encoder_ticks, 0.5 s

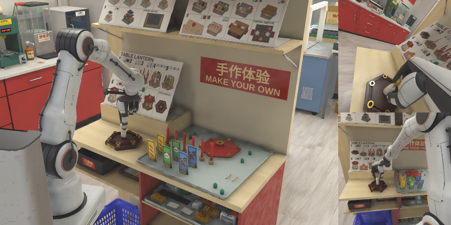R joints 11 20 107 38 38 -84, 660 -5 106, -3 5 -100, 89 46 0, 23, tips 21 36 177, 21 98 178, 9 62 105, -14 57 94, -30 55 85. Torso joints 536. Base. Camera -814 -572 831, 90 21 -39, 22 -97 0
2174,2277,3271,2486,2485,1088,23,21,36,177,21,98,178,9,62,105,-14,57,94,-30,55,85,536,0,0,2048

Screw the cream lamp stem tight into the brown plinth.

2201,2466,2978,2231,2998,578,23,21,35,177,21,97,178,9,62,105,-14,57,94,-30,55,84,536,0,0,2048
